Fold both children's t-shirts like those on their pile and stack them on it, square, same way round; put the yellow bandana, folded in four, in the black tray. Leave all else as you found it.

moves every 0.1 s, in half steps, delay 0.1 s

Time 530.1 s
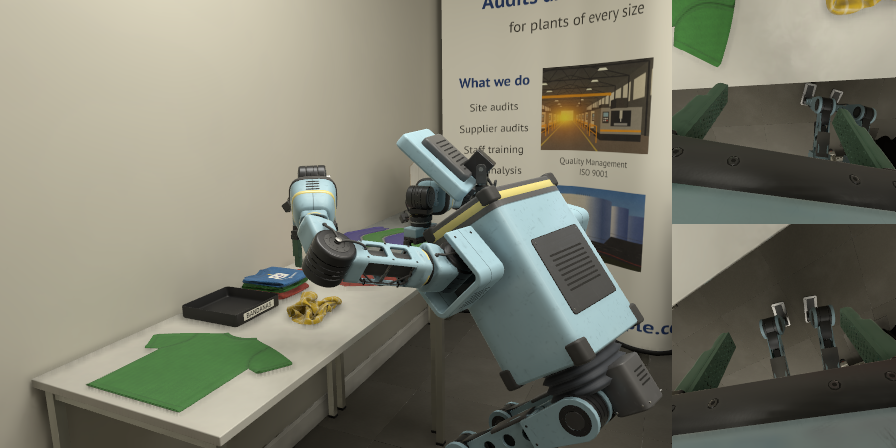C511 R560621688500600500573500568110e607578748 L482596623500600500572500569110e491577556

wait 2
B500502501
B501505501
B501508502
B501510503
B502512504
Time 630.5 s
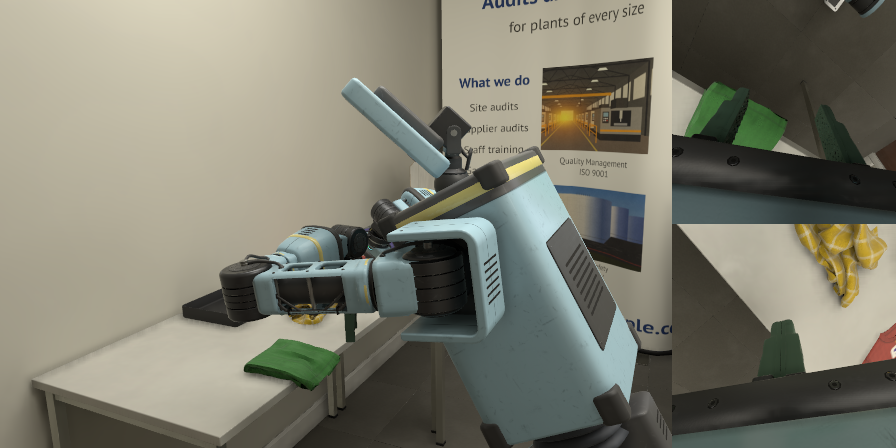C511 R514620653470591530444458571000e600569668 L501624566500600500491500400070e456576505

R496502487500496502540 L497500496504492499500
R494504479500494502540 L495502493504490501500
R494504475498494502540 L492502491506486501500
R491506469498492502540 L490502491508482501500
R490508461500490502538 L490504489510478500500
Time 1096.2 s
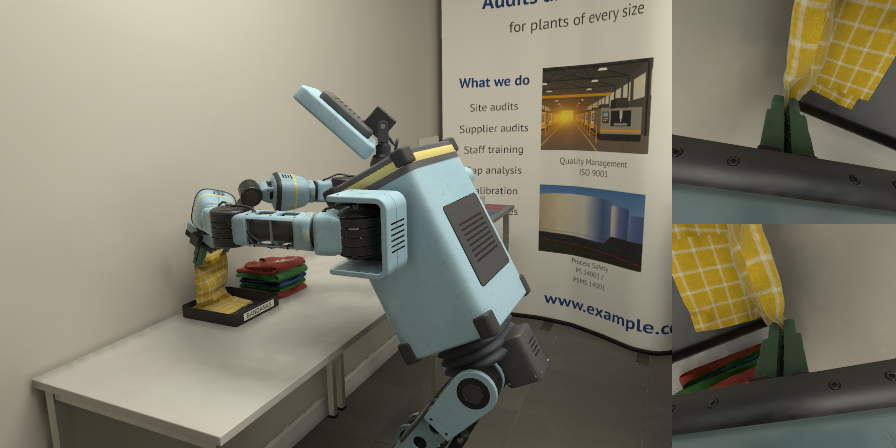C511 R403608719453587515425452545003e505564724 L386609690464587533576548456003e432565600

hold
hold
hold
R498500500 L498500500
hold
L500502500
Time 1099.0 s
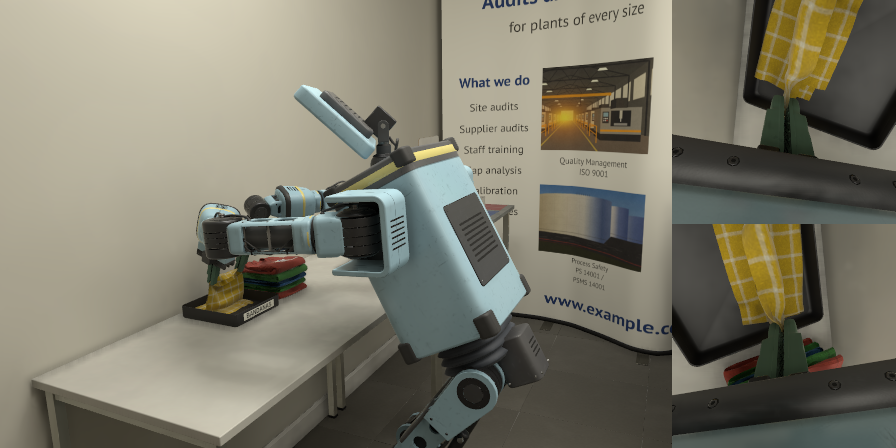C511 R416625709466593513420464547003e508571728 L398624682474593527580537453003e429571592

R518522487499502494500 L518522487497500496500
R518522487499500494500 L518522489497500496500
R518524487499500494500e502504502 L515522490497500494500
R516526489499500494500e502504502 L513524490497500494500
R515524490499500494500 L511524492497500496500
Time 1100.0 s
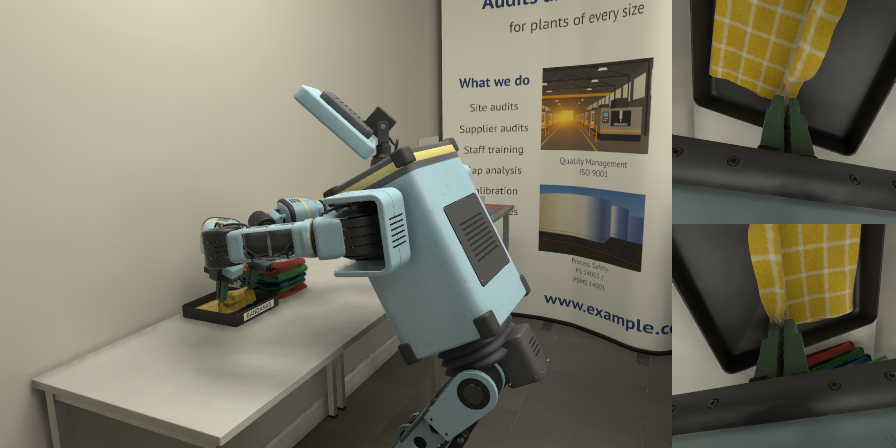C511 R424638703475596511417473549003e509577727 L404637678482596523583527451003e429576591

R504522497499500496500 L502520502
R504518497 L502516502500500498500
R502512500500500498500 L500512500
R502510500 L500510500498500498500
hold
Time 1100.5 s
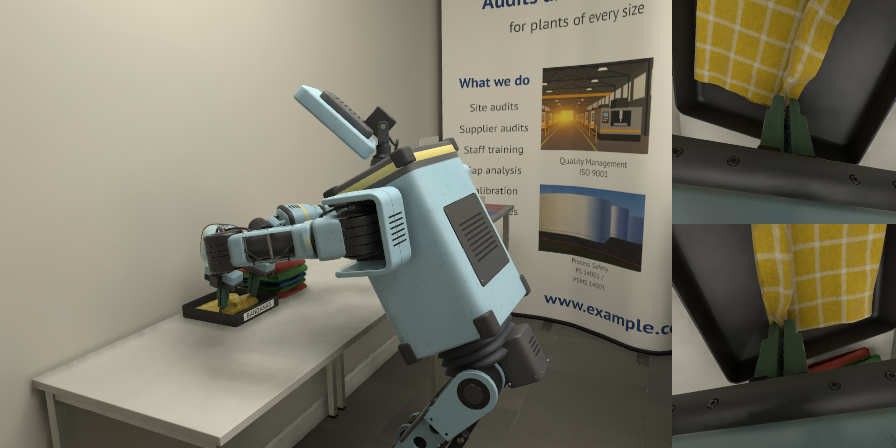C511 R425643703478597511417476549003e508579726 L405642678484596522583525451003e430579592

L502502502
hold
hold
hold
R496500501 L496500501
R494500503 L492500503
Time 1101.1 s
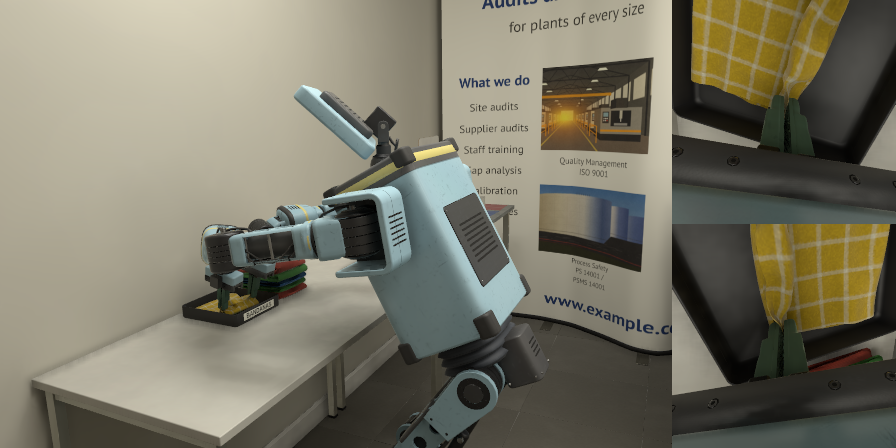C511 R425643703478597511416476549003e508579726 L405642678484597521583524450003e430579593

R491502506 L489502508
R487502508 L485502508
R485502508 L484502511
R485502508 L484502511
R485504508 L483502509
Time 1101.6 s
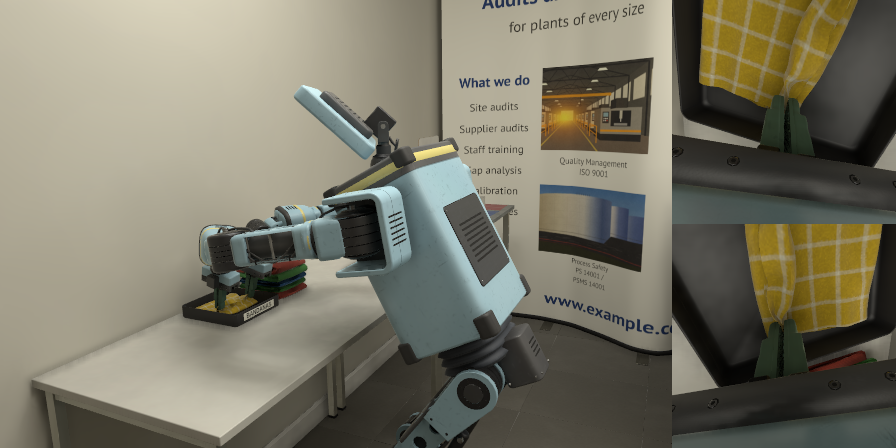C511 R422644705478597511416476549003e506580724 L401643680485597521583524450003e432580597

R485504508 L485502508
R485504507 L485504510
R487506508 L484506511
R489508508 L485508510
R489510506 L487510508
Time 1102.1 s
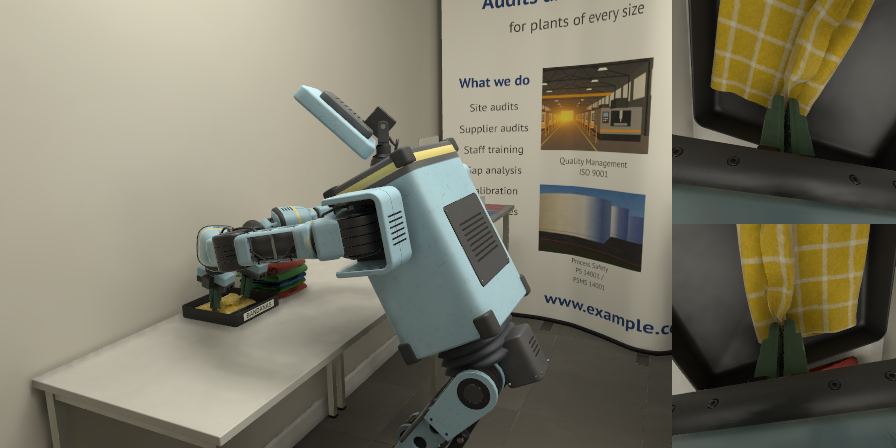C511 R419645707478597511416476549003e504581721 L397644683485597521583524450003e434581601

R490508504 L491508506
R492506503 L492506503
hold
R500502500
hold
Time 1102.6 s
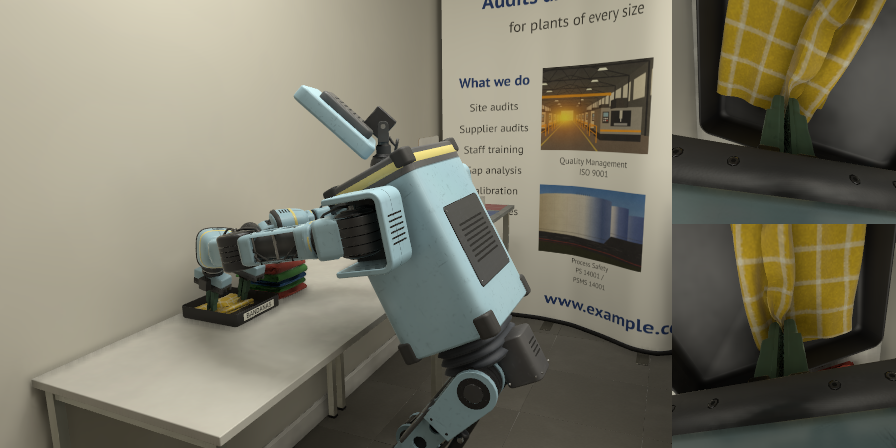C511 R417647708478597511416476549003e503581719 L395645684484596521583524450003e435581603

hold
R500504500 L498504500
R500508500 L498508500
hold
hold
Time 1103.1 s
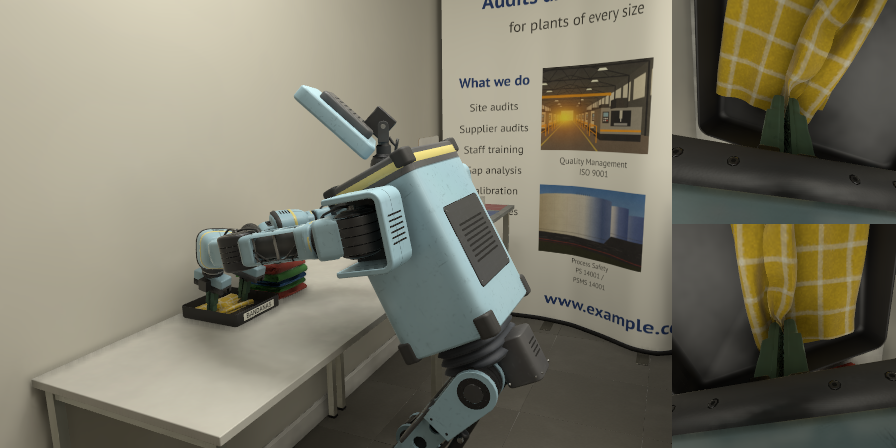C511 R417648708478597511416476549003e503582719 L395646684484596521583524450003e436582604

L500502500
hold
hold
R500502500 L502504500
R500504500 L502506500
hold
hold
L498502500
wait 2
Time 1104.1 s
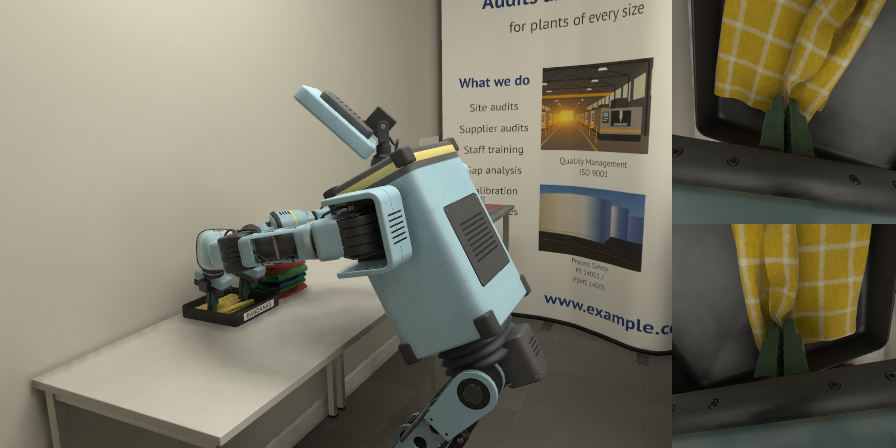C511 R417648708478597511416476549003e503582719 L395647684484596521583524450003e436582604

R500502500 L500504500
R500504500 L500506500
hold
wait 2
R498502502
R498504502
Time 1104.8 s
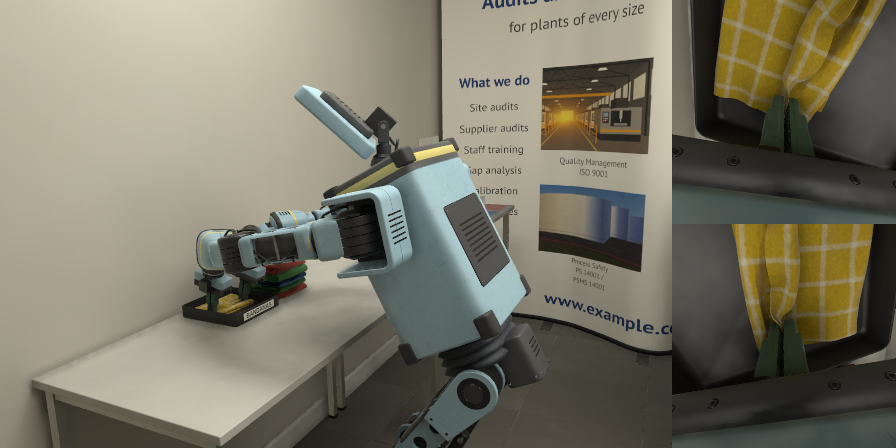C511 R417649708478597511416476549003e503582719 L395647684484596521583525450003e436582604

hold
R500504500
hold
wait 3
R500502500
R500504500
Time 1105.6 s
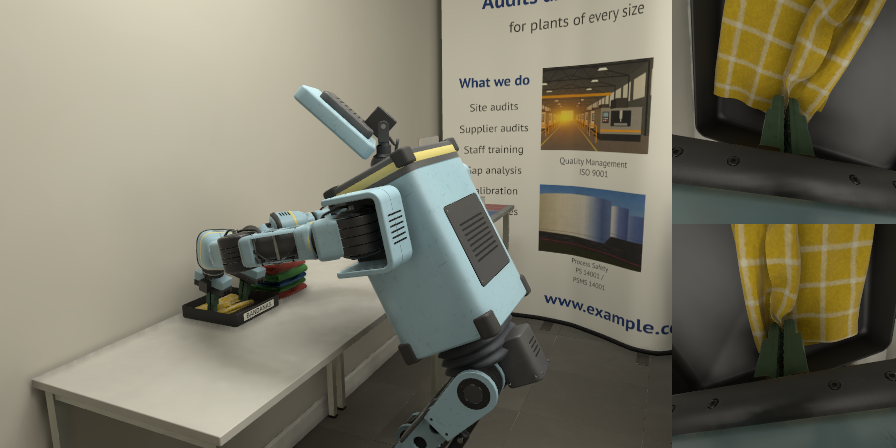C511 R417649708478597511416476549003e503583719 L395647684484596521583525450003e436582604

hold
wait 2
R498504500
hold
R500504500
hold
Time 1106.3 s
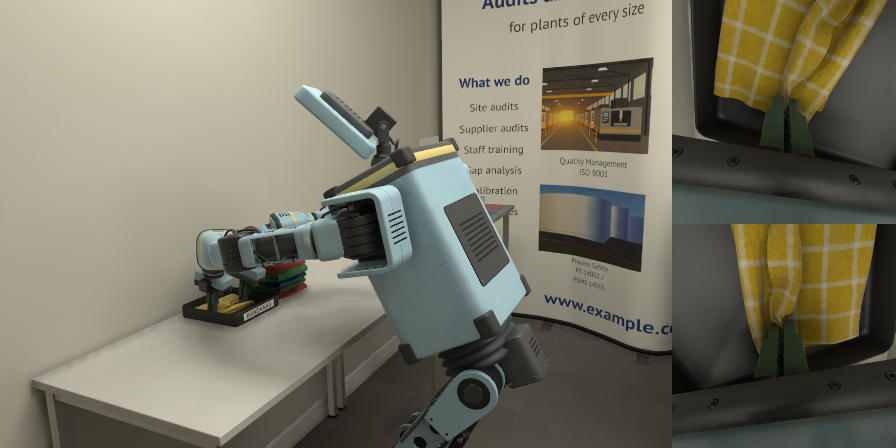C511 R417650708478597511416476549003e503583718 L395647684484596521583525450003e436582604

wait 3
L500504500
R502502500 L502504498
R506502497 L504504497
R508502497 L507504495
R510502496e503494508 L509504494
R509502494 L507502495
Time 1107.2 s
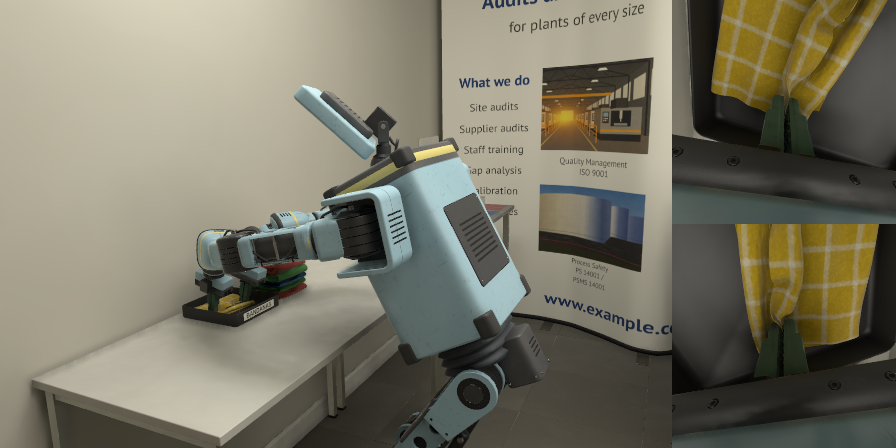C511 R418650707478597511417476549003e504583720 L396647683484596521583525450003e435582602

R509502494 L507502495
R509504494 L507504495
R508502497 L507502495
R507502495 L507502493
R508502497 L507502495
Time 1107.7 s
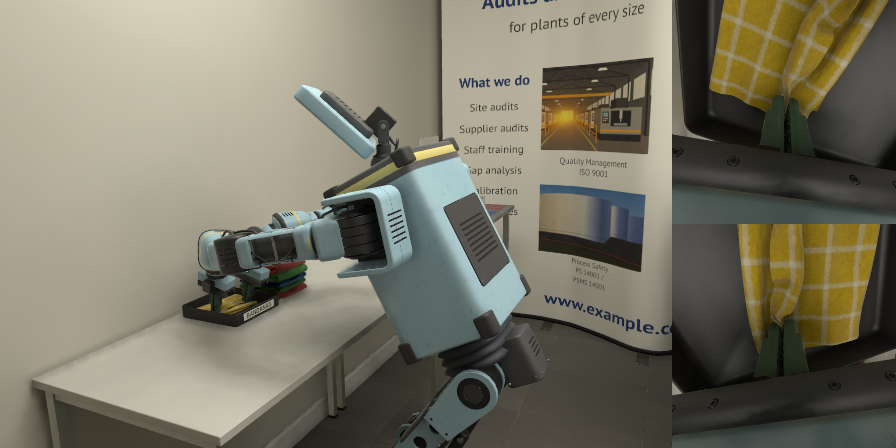C511 R421650706478597511417476549003e506582722 L398647682484596521583525450003e433582599

R506502497
L502502498
hold
hold
hold
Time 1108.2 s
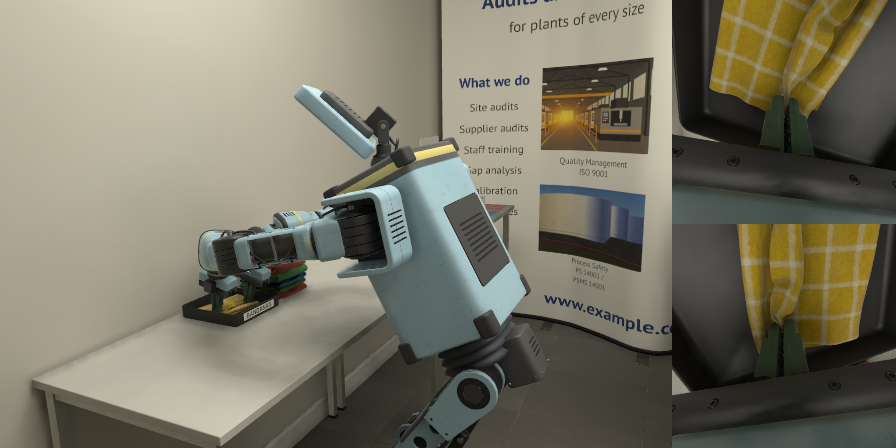C511 R421650705478597511417476549003e506582722 L399647681484596521583525450003e433582599

R502502500 L502504498
L504504497
R504502497 L507504495
R506504497 L509502494e494494491
R508502497 L511502492e494494489
R510502496 L513502490e494498487
